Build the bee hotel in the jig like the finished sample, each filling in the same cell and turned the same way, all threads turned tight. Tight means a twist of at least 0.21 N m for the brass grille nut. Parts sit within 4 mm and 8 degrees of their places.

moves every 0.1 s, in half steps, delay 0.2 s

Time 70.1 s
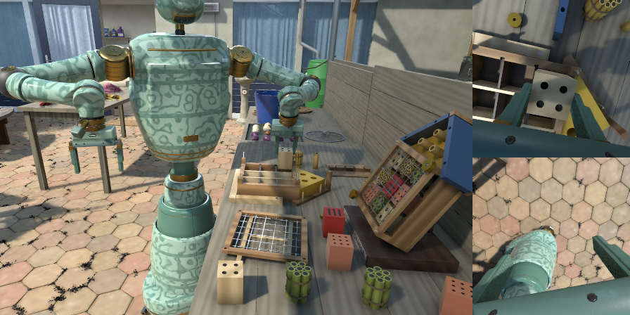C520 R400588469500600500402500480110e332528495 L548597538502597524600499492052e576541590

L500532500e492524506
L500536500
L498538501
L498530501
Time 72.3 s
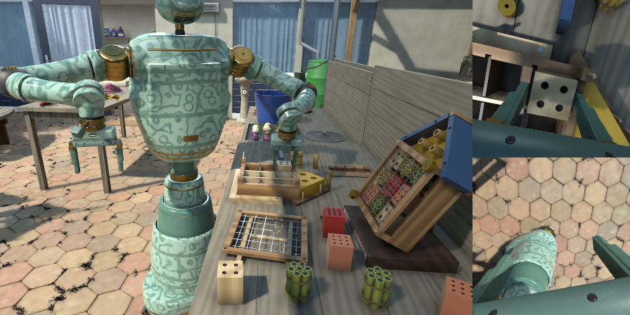C520 R400588469500600500402500480110e332528495 L548609538502597523600500493060e574548591

L504440509497500499500
L512432521
L524456551494498502500
L536484579489498502500
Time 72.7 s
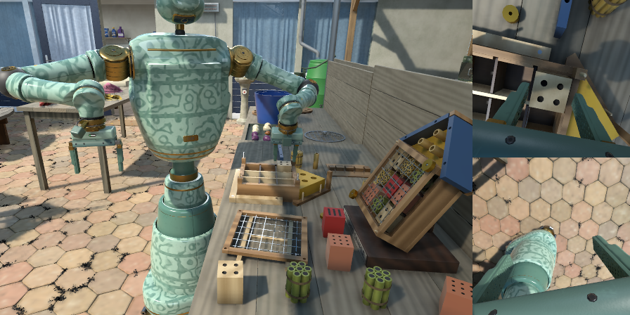C520 R400588469500600500402500480110e332528495 L549599539502598522600499492060e577540594

L542498592487498502500
L541500591487498502514
L541500588487498502500
L541500588487498502500
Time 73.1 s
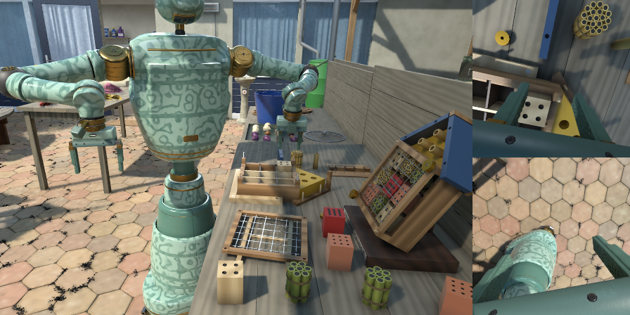C520 R400588469500600500402500480110e332528495 L556596556501599514600500494063e577520616

L539500584487498502500
L535498575487498502500e455412551
L526498557489500502500
L518500538493500500500
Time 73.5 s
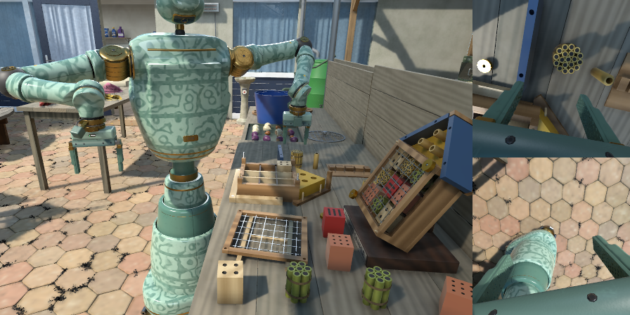C520 R400588469500600500402500480110e332528495 L564596574501600505600500495074e568495630

L509500518
hold
hold
L500520500
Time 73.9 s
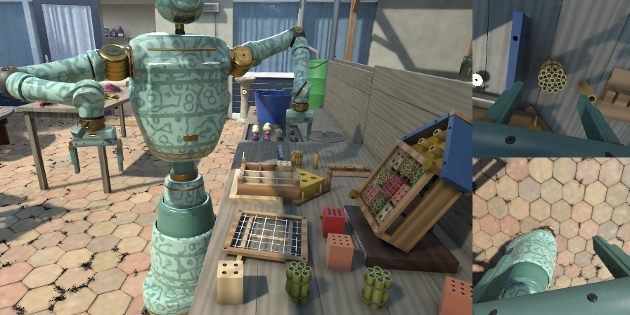C520 R400588469500600500402500480110e332528495 L568596581501600500600499495074e565491633

L500542500
L503558501501498502500
L503564501
L502554499
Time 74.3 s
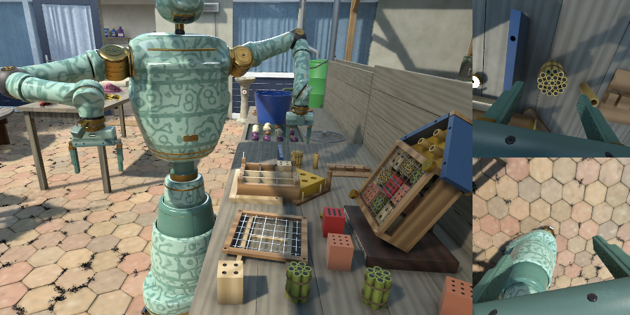C520 R400588469500600500402500480110e332528495 L568602581500600500600500495074e568496630

L500538500
L498520501
hold
hold
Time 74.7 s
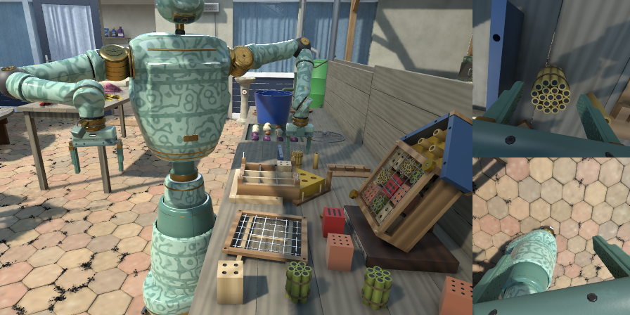C520 R400588469500600500402500480110e332528495 L568612581500600501600500496074e571503627

hold
hold
L500498500500500500471
L500496500
L500482500
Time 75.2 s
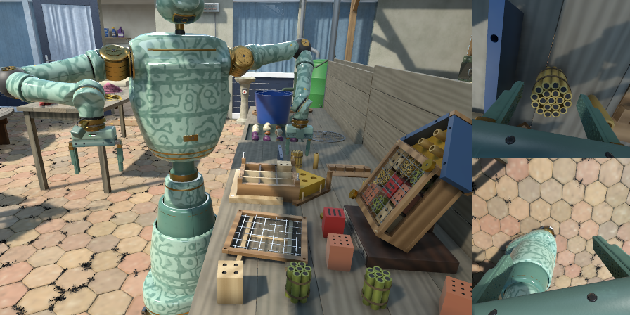C520 R400588469500600500402500480110e332528495 L568613581500600501600500496072e571503627

L500466500497500499492
L500444500
L500426500500500500500e472450526
L502410499
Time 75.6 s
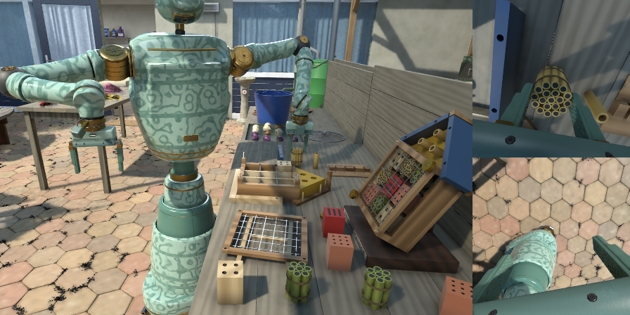C520 R400588469500600500402500480110e332528495 L568603581500600499600500496050e569497630

L497404492
L488416467501496502500
L478438441501494502500
L470466419500492500500
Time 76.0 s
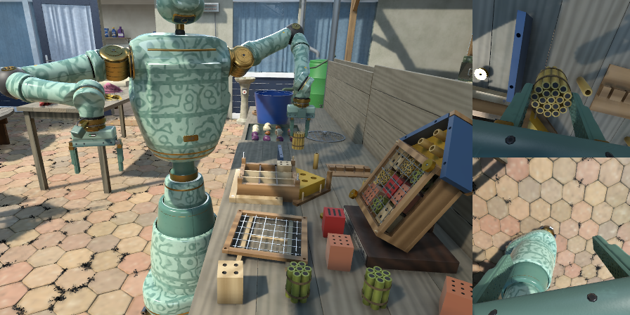C520 R400588469500600500402500480110e332528495 L567586578500600500600500497050e562486633

L465490408500490500500
L464500402500488500500
L464500402498488501500
L462500403498488501500
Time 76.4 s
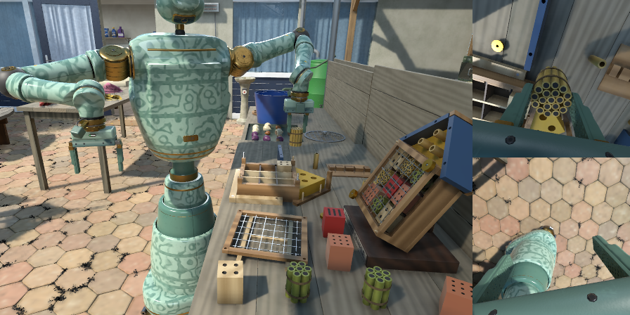C520 R400588469500600500402500480110e332528495 L560582559500600501600500504050e572499624

L465500403499488498500e519688413
L467500402499488498500
L463500400499490498500
L464514413499492498500
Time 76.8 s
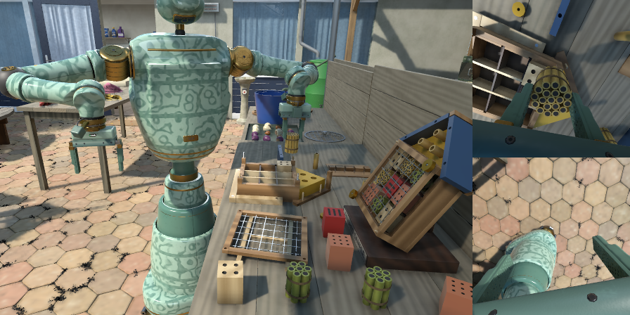C520 R400588469500600500402500480110e332528495 L553582538499600500599501513050e577534606

L473528429499492498500
L484536458
L493536483
L497524499
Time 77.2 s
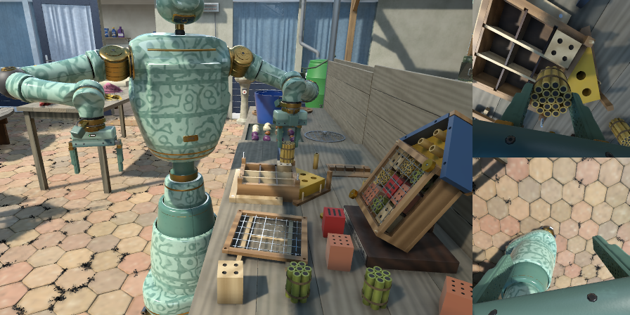C520 R400588469500600500402500480110e332528495 L547587522500600500598500518050e574546588

hold
hold
hold
L500502500
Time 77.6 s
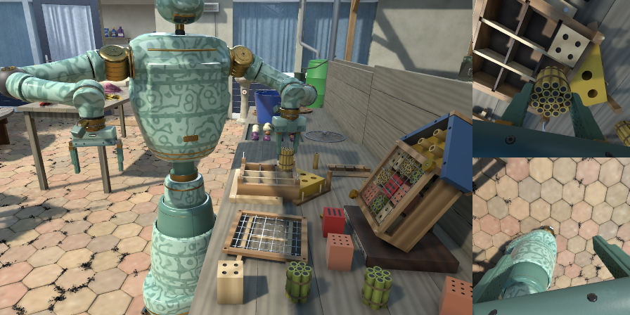C520 R400588469500600500402500480110e332528495 L547590522500600500598500518050e573548588

L498504501503500501500
L498514501e493516500
L500524500
L500530500
L499530503
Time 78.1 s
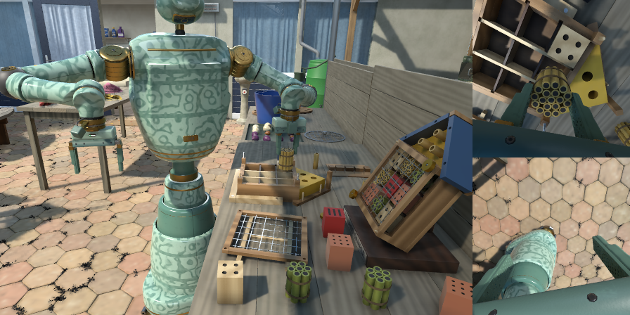C520 R400588469500600500402500480110e332528495 L547593522499600501598500518050e572551588

L498526501
L498522501
L500526500
L501534502
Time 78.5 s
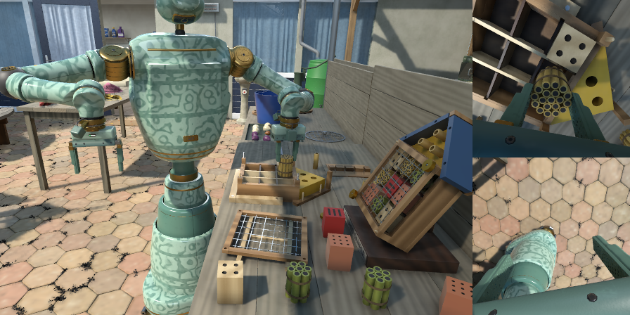C520 R400588469500600500402500480110e332528495 L547599522500600501598500518050e570554589

L500538500
L498538501
L498530501
L501520502
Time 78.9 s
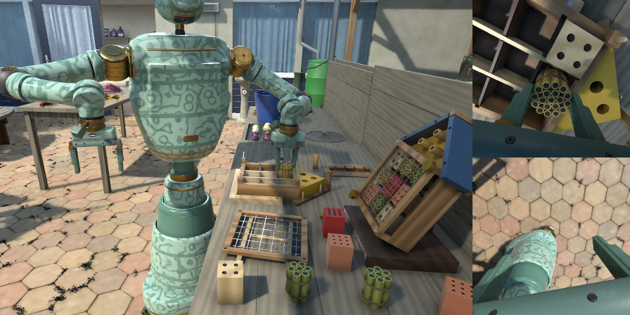C520 R400588469500600500402500480110e332528495 L547606522500600501598500518050e568558590

hold
L498502501
hold
hold
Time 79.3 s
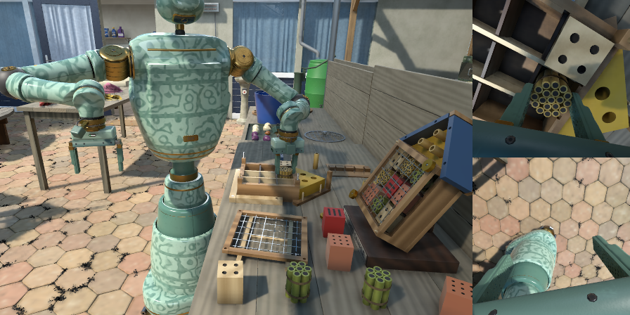C520 R400588469500600500402500480110e332528495 L547610522500600501598500518050e567560591

L500500500
hold
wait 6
L500500500500500500510
L500500500500500500505
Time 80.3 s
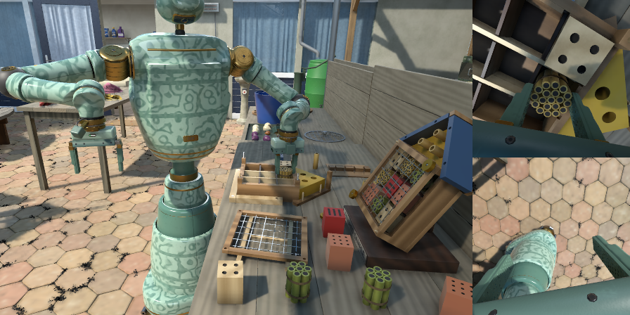C520 R400588469500600500402500480110e332528495 L547610522500600501598500518050e567560591

hold
hold
L500494500
L498476501
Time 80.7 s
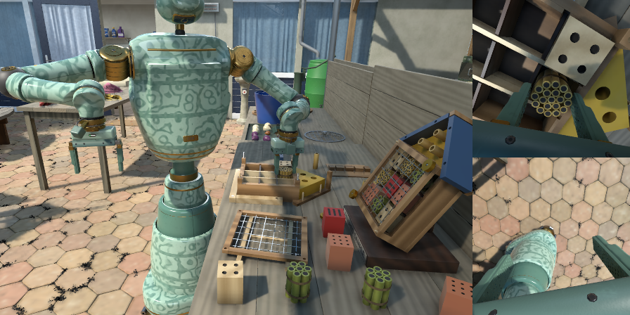C520 R400588469500600500402500480110e332528495 L547610522500600501598500518055e567560591

L502456499498500501500
L513436494496500501500
L531432485493500497500
L562456466486496497500
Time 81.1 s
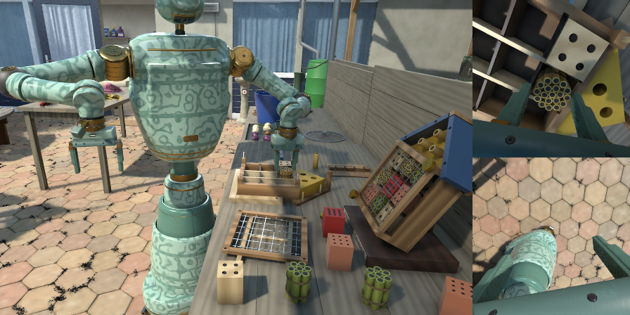C520 R400588469500600500402500480110e332528495 L548601522500600500598501518055e570555590

L586484453482496498489e497504507
L600498448478496495500e492516506
L602502447477496494500e490518499
L599500447477494494500
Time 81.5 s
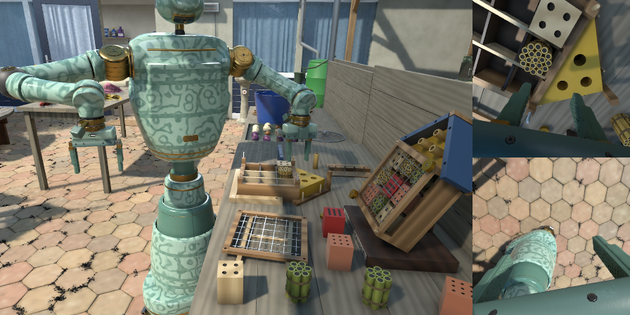C520 R400588469500600500402500480110e332528495 L562595514501599490598501520044e571553591

L599500447477494494500
L601500446477496494500
L602500447476496492500
L597498451477496491500
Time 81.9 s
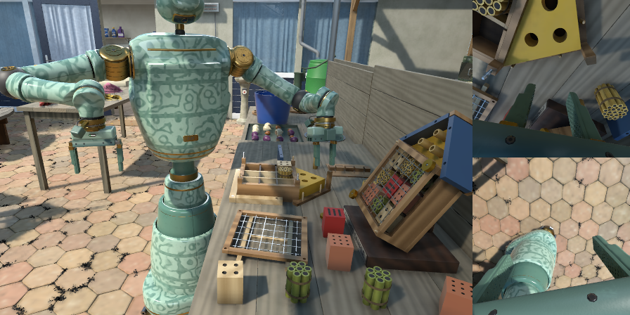C520 R400588469500600500402500480110e332528495 L583595503506596474597501523044e569556587

L587498454478496493500
L568498462484496494500
L546500475489496495500
L521500488493498497500
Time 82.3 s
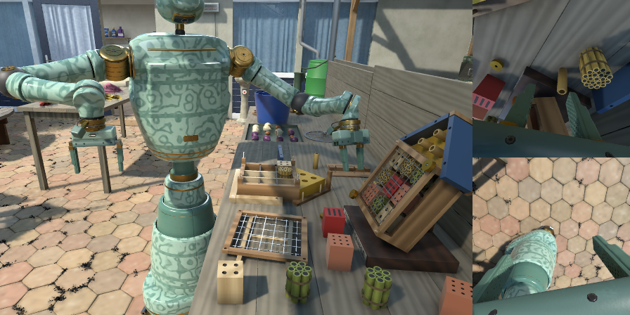C520 R400588469500600500402500480110e332528495 L603595493510591459597501526044e568557580

hold
L501500502
hold
L502502499
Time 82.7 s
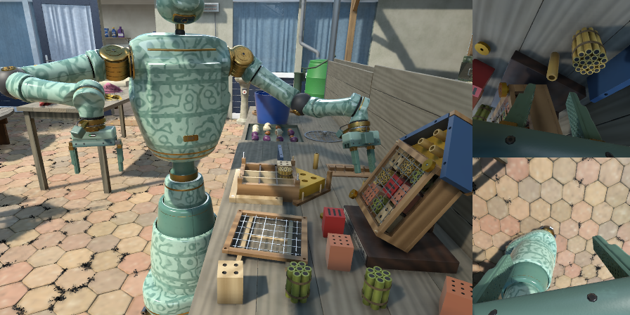C520 R400588469500600500402500480110e332528495 L607595491512589456596500527044e567557579

L502514492
L502526482
L506540472
L507550471
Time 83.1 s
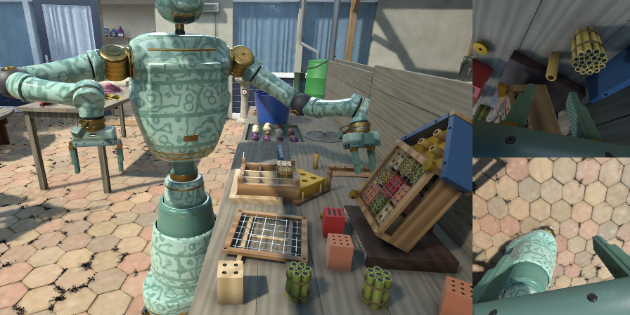C520 R400588469500600500402500480110e332528495 L607597489512589456596500527044e566557576

L504552481
L502548492
L502538499
L500528500
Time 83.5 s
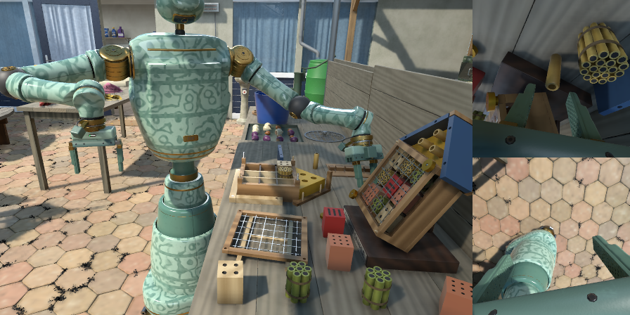C520 R400588469500600500402500480110e332528495 L609607484512589456596500527044e563559569

L498514501
hold
hold
hold
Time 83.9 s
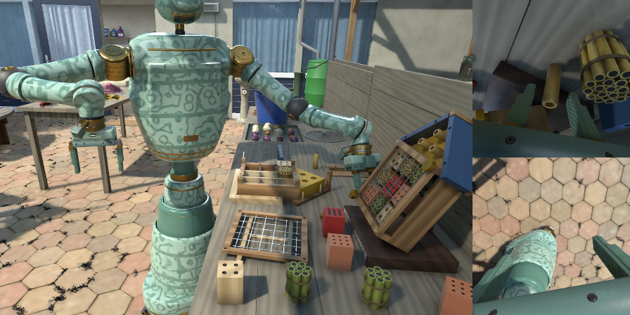C520 R400588469500600500402500480110e332528495 L609612484512589456596500527044e562560569

hold
L500500500500500500470
hold
L500498500
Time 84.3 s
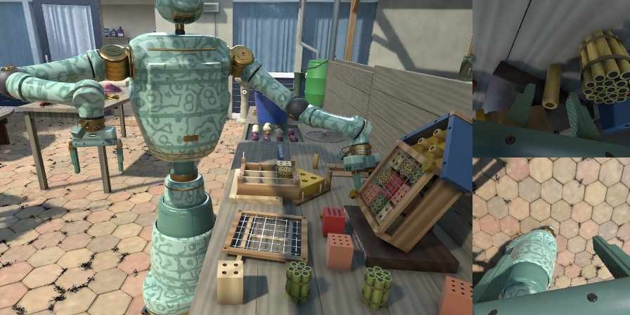C520 R400588469500600500402500480110e332528495 L609612484512589456596500527023e562560569

hold
hold
L500488500500500500491
L500472500
L500448500
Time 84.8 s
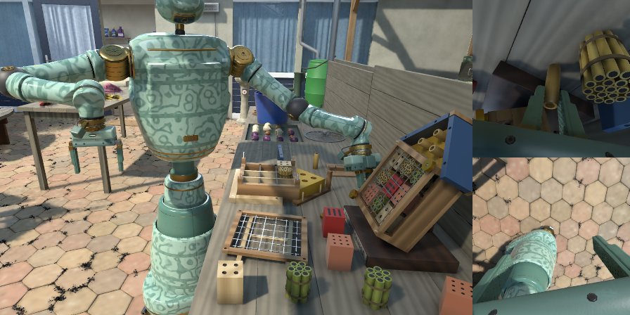C520 R400588469500600500402500480110e332528495 L609612484512589456596500527019e562560569

L501428502
L499410503
L497400502500502500500
L491410508500512500500
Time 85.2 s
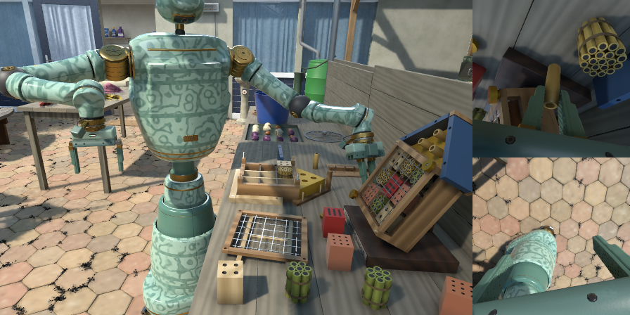C520 R400588469500600500402500480110e332528495 L609597484512589456596500527019e565556571

L480434520500524500500
L471460529500532500500
L469484533501536502500
L466498532501538502500
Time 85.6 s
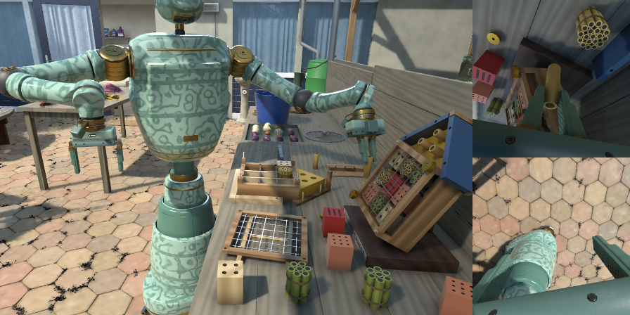C520 R400588469500600500402500480110e332528495 L605582488507589455599499513019e569552575

L466502532501538502500
L467500534501538502500
L467500534498538501500e502506525
L467500534498538501500
